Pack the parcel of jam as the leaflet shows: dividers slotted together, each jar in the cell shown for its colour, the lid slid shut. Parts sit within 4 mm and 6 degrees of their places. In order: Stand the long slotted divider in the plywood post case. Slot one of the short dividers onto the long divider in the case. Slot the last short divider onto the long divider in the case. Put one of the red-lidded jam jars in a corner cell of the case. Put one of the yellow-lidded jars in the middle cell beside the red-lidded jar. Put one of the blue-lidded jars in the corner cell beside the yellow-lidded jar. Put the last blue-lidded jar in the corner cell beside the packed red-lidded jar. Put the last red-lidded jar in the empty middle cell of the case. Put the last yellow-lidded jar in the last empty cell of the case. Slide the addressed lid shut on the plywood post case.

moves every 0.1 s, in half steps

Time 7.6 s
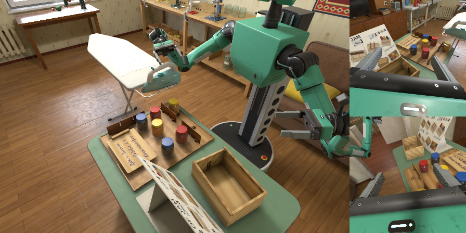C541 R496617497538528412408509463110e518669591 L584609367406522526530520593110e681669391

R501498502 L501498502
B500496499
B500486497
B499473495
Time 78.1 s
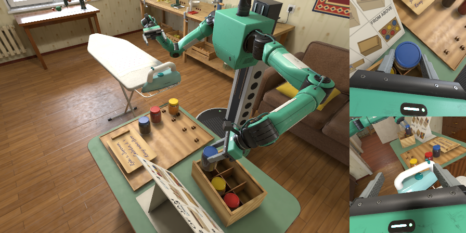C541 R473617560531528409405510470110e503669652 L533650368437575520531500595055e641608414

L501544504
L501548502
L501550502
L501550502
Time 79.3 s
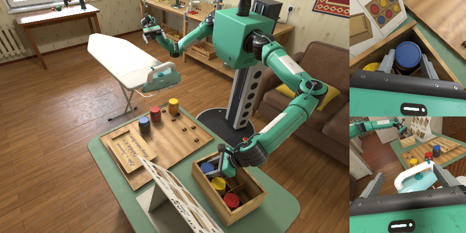C541 R473617560531528409405509470110e503669652 L533677368437575520531500595055e638614414

hold
hold
L501502502501500498510
L501502502500500500506
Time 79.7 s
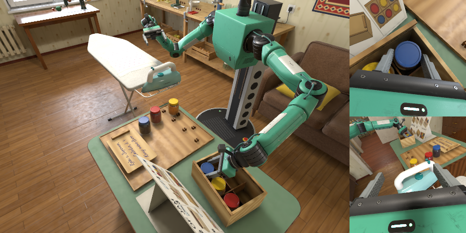C541 R473617560531528409405509470110e503669652 L533678368438575521531500595065e638614414

hold
hold
hold
hold
L501496502
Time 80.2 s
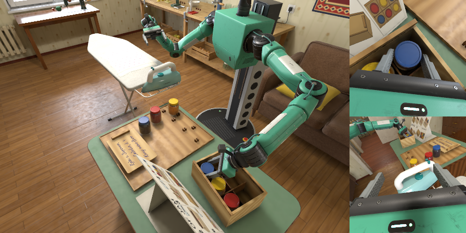C541 R473617560531528409405509470110e503669652 L533678368437575520531500595061e638614414

hold
hold
hold
L501482504
L501464504
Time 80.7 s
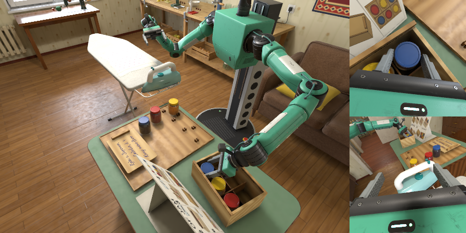C541 R473617560531528409405510470110e503669652 L533676368437575521531500595061e638614414

L496440507
L488426513500498500503
L472436534500494500500
L453454554500490500500
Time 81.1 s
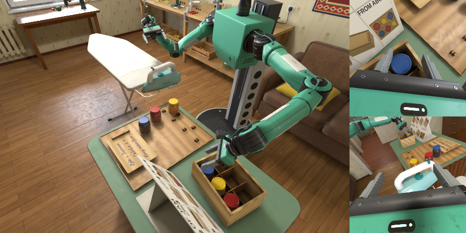C541 R473617560531528409405509470110e503669652 L529663373437575518528500596064e640611414

L439474567500488500500
L432484575499486502504e485494496
L432488577499486502500
L431486579501486502503
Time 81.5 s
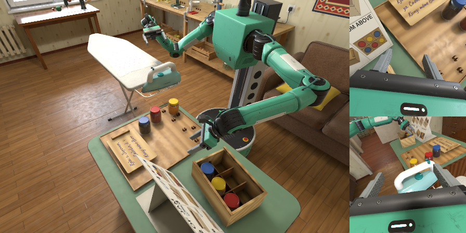C541 R473617560531528409405510470110e503669652 L514660389435575512518500598071e638610414

L432492577502486501500
L429492579500486500500
L429494579501486498500
L431496579501484498505
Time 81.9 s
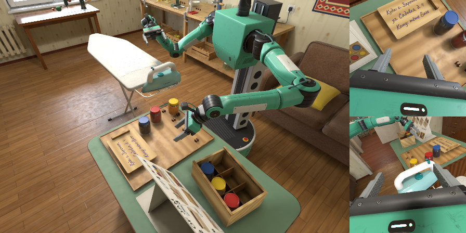C541 R473617560531528409405509470110e503669652 L498659405435576505507500600076e628611413

L433500580501484496500e426500499
L433502581502486494500e421498502
L434504578500486494500e414500506
L433508580500486492504e406498510
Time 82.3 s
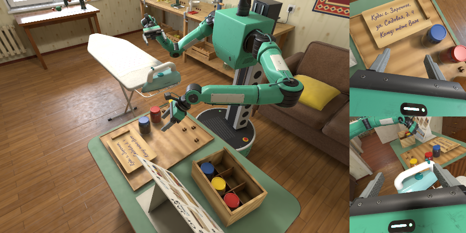C541 R473617560531528409405509470110e503669652 L483660422438579498496500600080e612611413

L434510578501486490500e400504517
L434512576501484488500e399506523
L439516575501486488500e402502528
L442516569501488488500e404504533
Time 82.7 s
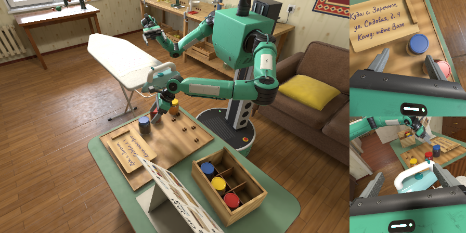C541 R473617560531528409405510470110e503669652 L469664438446584492485500599080e591611418

L457510553500490492500e424502529
L476506535501494496500e451500520
L492502516501496498500
hold
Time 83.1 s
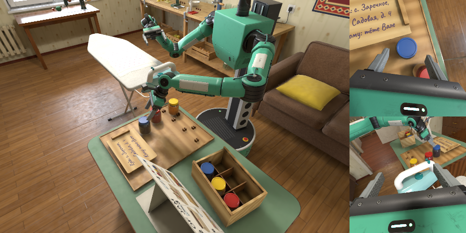C541 R473617560531528409405509470110e503670652 L464666444450586490480500598080e581611422

hold
L502498501
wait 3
L502498501
hold
hold
L496514499
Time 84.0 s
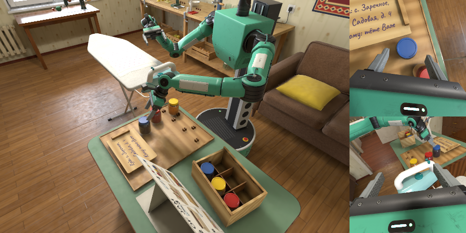C541 R473617560531528409405509470110e503669652 L464666444449586490481500598080e581611422

L490528497
L485538496
L485540496
L486536496
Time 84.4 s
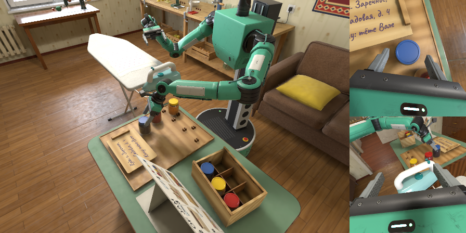C541 R473617560531528409405510470110e503669652 L461674443450586490481500598080e578614424

L490526497
L496514499
hold
hold
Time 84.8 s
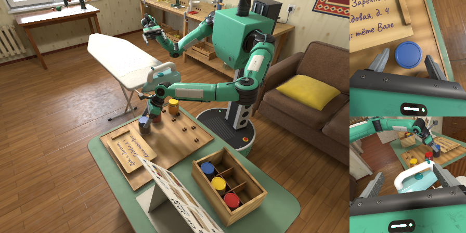C541 R473617560531528409405509470110e503669652 L459678442449586490481500598080e576616424

L501496502500500500464
hold
hold
hold
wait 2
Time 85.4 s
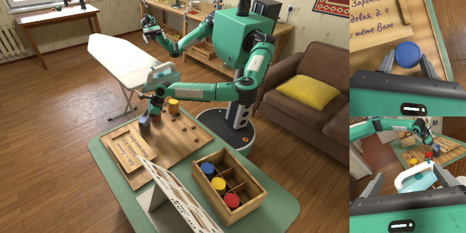C541 R473617560531528409405510470110e503669652 L459677442450586490481500598055e576616425

L502482501
L502462499
L507432496499496502500
L517414490499490502500
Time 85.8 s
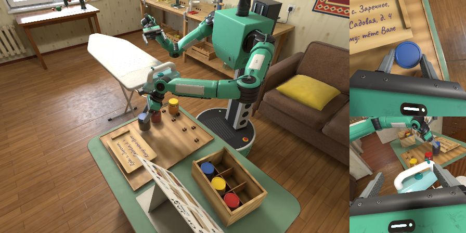C541 R473617560531528409405510470110e503669652 L460668441450586489479500598055e577613424

L532424473500480500500
L545446456500470500500e529470485
L551468447500464500500
L554476446500462500500
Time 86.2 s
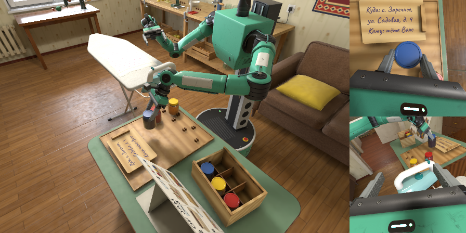C541 R473617560531528409405510470110e503670652 L469658432454586477457501590055e584607420

L553482448500464500500
L553480448499464502500
L553482450500464500500
L555482448500462500500
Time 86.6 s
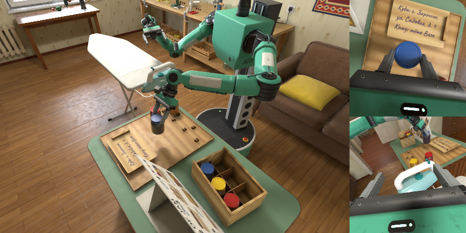C541 R473617560531528409405509470110e503670652 L481655420462586466434500575055e592606417

L555482450500462500500
L554482452500464500500
L555482450500464500500e524488494
L555482450500464500500
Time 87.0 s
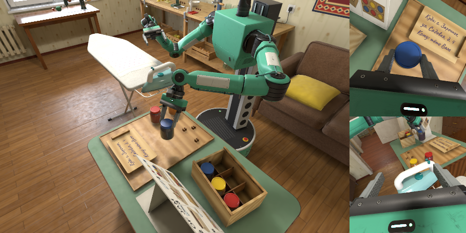C541 R473617560531528409405510470110e503670652 L492652408473586457415500553055e598604416

L557480451500464500500
L556482453500462500500
L554484452500462500500
L554484452498462499500
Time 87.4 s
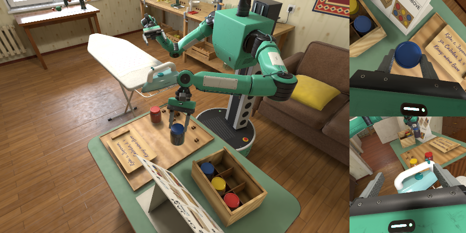C541 R473617560531528409405510470110e503670652 L504649397486586451404500527055e604604414

L556484453498464499500
L556486453500464500500
L558488453500462500500
L555488455500464500500
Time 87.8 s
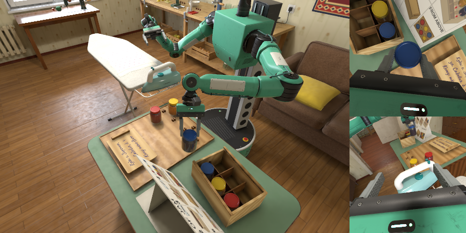C541 R473617560531528409405510470110e503670652 L515647388499586449400500503055e609603414

L555488455498464499500e511494499
L555490455498462499500e513492499
L555490457500462500500
L555492457500464500500
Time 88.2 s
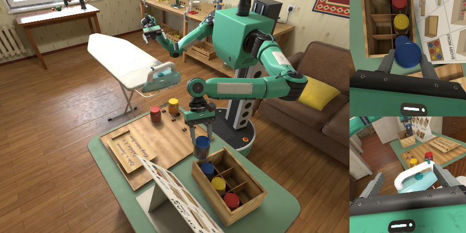C541 R473617560531528409405509470110e503669652 L527646378513586451403500475055e612602413

L555492455500464500500
L555494457498464499500
L557494457498464499500
L554494459500464500500
